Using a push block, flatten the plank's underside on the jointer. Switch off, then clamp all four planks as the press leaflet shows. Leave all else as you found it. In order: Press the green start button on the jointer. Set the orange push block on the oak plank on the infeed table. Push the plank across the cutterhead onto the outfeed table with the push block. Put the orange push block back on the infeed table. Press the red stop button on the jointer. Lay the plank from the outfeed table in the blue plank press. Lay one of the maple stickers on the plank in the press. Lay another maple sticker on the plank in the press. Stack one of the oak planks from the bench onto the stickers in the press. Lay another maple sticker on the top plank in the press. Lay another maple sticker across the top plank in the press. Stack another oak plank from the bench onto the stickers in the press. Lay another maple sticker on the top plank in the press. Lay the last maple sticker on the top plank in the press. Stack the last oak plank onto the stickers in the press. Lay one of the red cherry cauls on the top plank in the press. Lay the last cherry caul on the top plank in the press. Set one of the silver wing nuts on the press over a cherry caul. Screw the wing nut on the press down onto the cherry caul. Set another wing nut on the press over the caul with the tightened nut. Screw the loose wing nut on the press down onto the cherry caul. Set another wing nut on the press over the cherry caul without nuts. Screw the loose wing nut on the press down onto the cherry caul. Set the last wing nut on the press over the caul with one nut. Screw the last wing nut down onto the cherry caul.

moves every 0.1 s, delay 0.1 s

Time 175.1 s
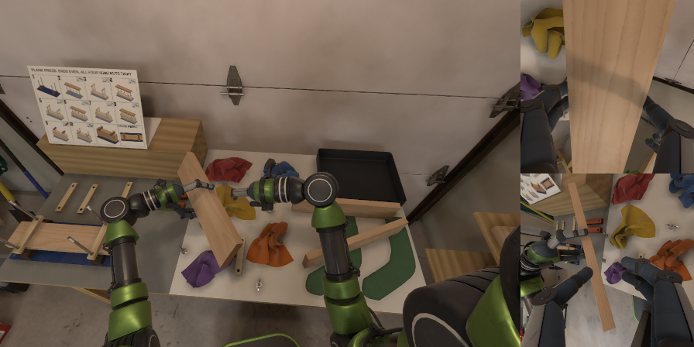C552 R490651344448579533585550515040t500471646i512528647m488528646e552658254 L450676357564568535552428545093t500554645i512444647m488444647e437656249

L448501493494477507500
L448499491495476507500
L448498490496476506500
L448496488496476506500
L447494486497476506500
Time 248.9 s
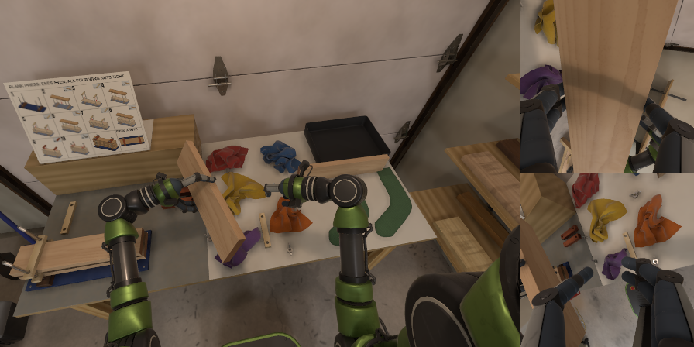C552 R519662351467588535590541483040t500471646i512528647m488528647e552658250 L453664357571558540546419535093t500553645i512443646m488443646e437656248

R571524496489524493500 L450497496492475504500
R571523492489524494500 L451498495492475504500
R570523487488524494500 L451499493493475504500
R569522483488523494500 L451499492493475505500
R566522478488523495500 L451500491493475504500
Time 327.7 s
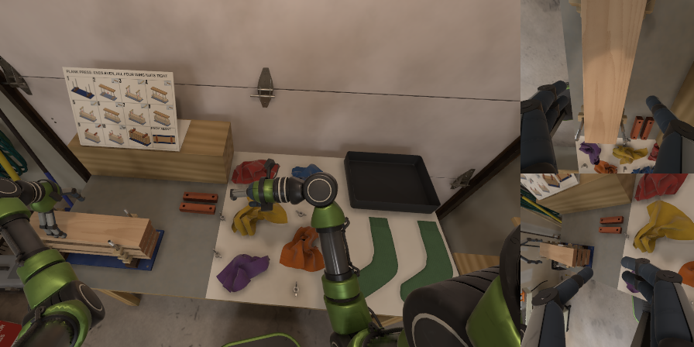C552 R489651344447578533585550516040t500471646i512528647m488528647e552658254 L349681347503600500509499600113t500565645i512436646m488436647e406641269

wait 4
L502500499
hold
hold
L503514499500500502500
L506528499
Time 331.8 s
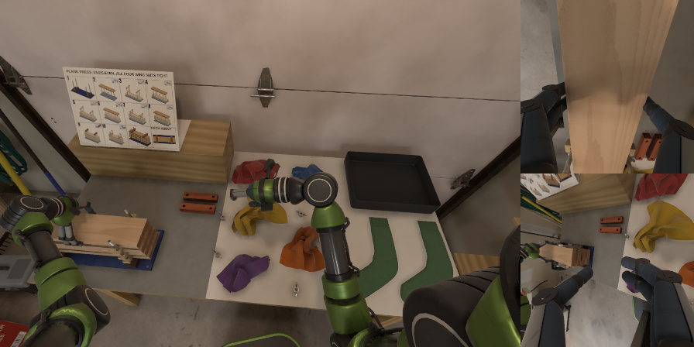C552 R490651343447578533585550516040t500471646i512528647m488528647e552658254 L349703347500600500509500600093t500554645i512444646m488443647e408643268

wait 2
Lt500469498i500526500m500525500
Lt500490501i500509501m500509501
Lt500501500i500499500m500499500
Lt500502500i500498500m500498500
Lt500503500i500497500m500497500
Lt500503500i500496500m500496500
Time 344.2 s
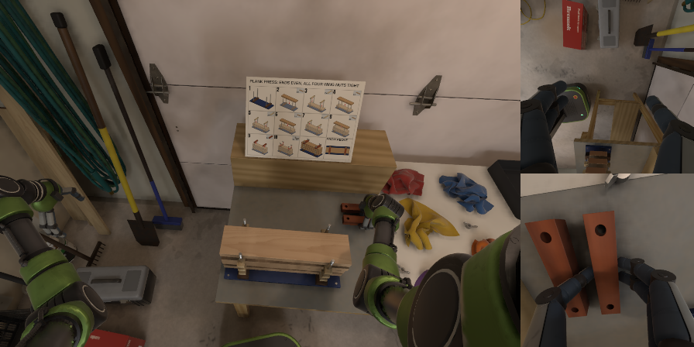C552 R606738371500600500489500401028t500476645i512521647m488521647e568652281 L349681347500600500509500600113t500566645i512436646m488436647e407642269

Rt500513496
Ri500490497
Rm500489496
hold
hold
R497477499500498500500
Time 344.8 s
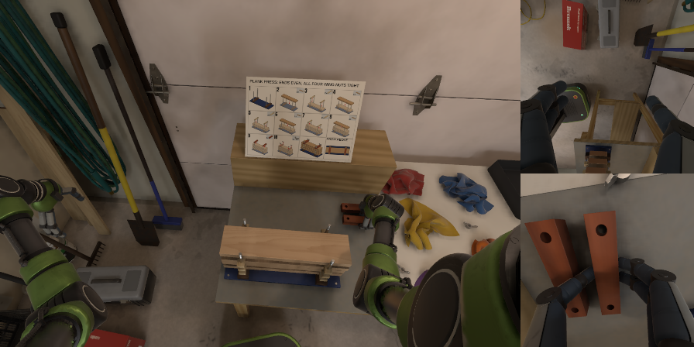C552 R606738371500600500489500401027t500477645i512521646m488521647e568652281 L349681347500600500509500600113t500566645i512436646m488436647e407642269

R491456499500496500500
R479441500500491500500
R467440499499487501500
R454445500499484501500
R446450500499482501500
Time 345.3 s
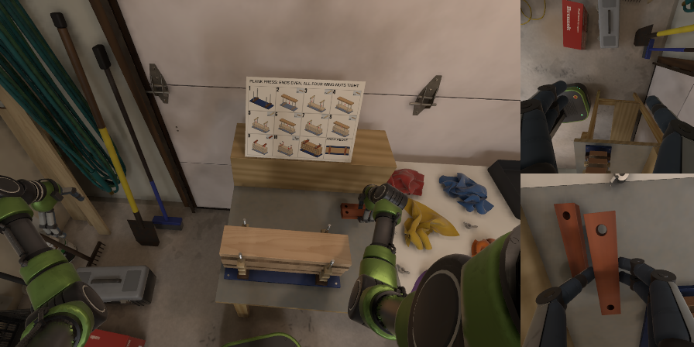C552 R597719371500600500501500400027t500477645i512521646m488521647e563654275 L349681347500600500509500600113t500566645i512436646m488436647e407642269

R440457499499480501500
R437461497499479501500
R435465495498478501500
R434468493499477501500
R433471490499476500500
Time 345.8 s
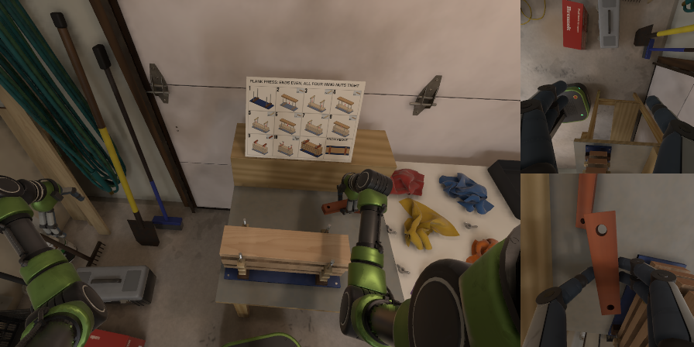C552 R573704371500600498529498404027t500477645i512521646m488521647e557656271 L349681347500600500509500600113t500566645i512436646m488436647e407642269

R433473487499475501500
R433474485499475501500
R434476482499475501500
R436478480499475500500
R438480478500474501500
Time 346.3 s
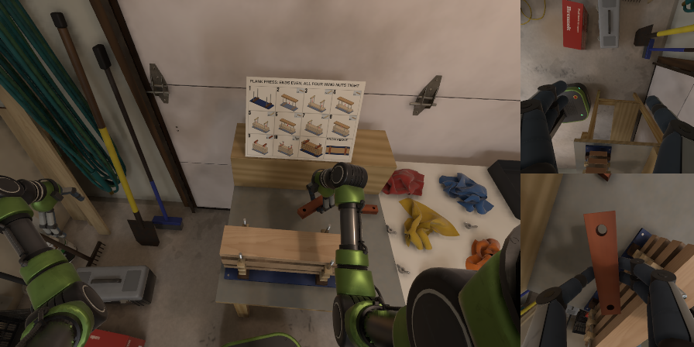C552 R544693364501600497562497422027t500477645i512521646m488521647e553657268 L349681347500600500509500600113t500566645i512436646m488436647e407642269

R440482476500474501500
R443483474500474501500
R445484472500475501500
R447485471500475501500
R449486470500475501500
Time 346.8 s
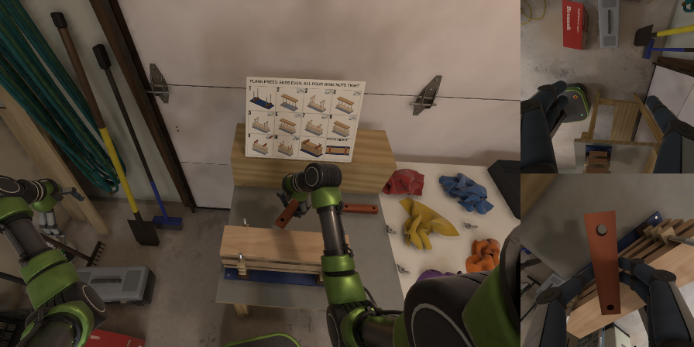C552 R523687355502600498583497445027t500477645i512521646m488521647e551657265 L349681347500600500509500600113t500566645i512436646m488436647e407642269

R452487469500474501500
R454487467500474501500
R456488466501474502500
R458488465501475502500
R461489466501476502500
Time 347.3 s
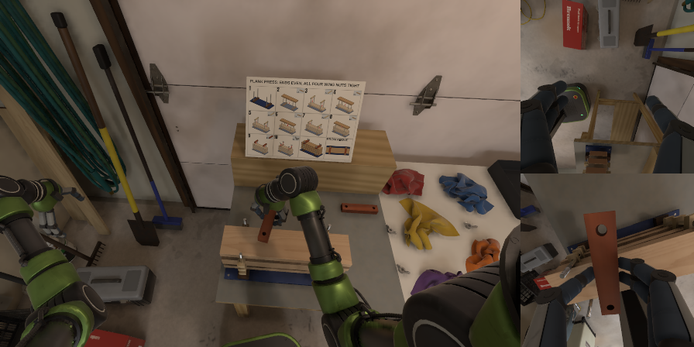C552 R505683343501600500597499477027t500477645i512521646m488521647e549657263 L349682347500600500509500600113t500566645i512436646m488436647e407642269

R473492474500483502500
R485495485500490501500
hold
hold
hold
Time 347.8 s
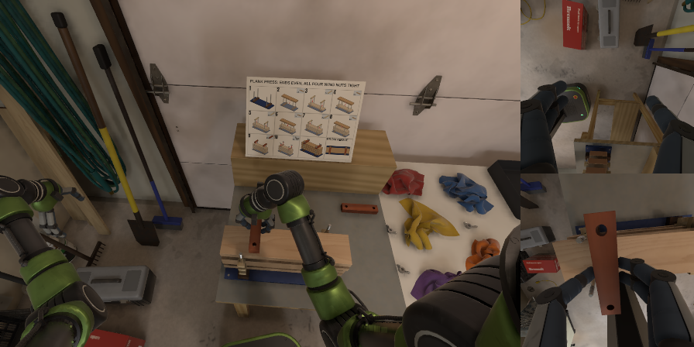C552 R497681337501600500600499493027t500477645i512521646m488521647e548657262 L349682347500600500509500600113t500566645i512436646m488436647e407642269

hold
hold
hold
R502500500
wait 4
R491500496
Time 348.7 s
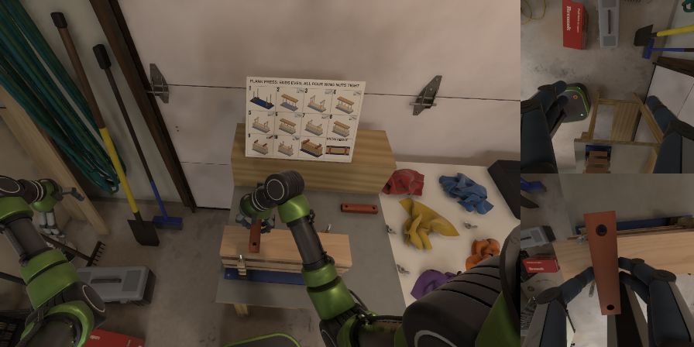C552 R498681337500600500600500493027t500477645i512521646m488521647e548657262 L349682347500600500509500600113t500566645i512436646m488436647e407642269

R481501493500501501500
R473503491
R472504491
R479506493
R488508496
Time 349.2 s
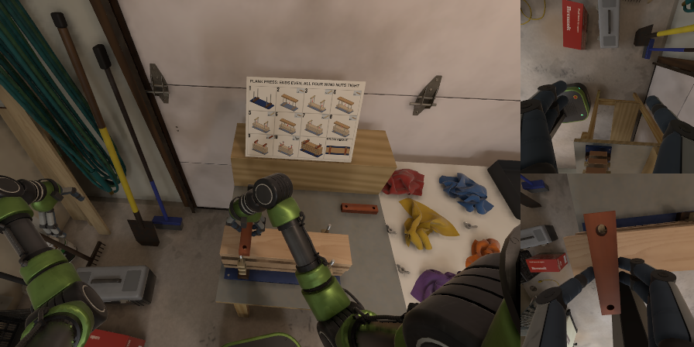C552 R489682334500600500600500492027t500477645i512521646m488521647e547657263 L349682347500600500509500600113t500566645i512436646m488436647e407642269

R496509498
R500510499
R501511499
R501511499
hold
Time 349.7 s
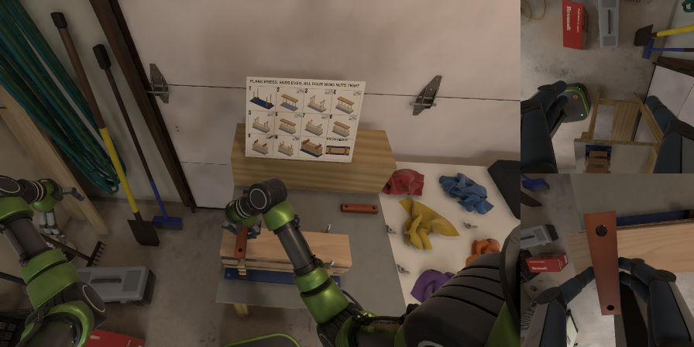C552 R487686334500600500600500492027t500477645i512521646m488521647e547657262 L349681347500600500509500600113t500566645i512436646m488436647e407642269

hold
hold
R502500499
hold
hold
hold
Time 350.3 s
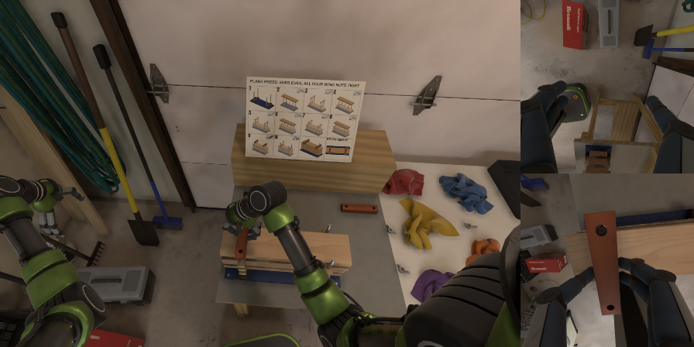C552 R487688334500600500600500492027t500477645i512521646m488521647e547657261 L349681347500600500509500600113t500566645i512436646m488436647e407642269

R501509499
R501519499
R501523499
R501520499
hold
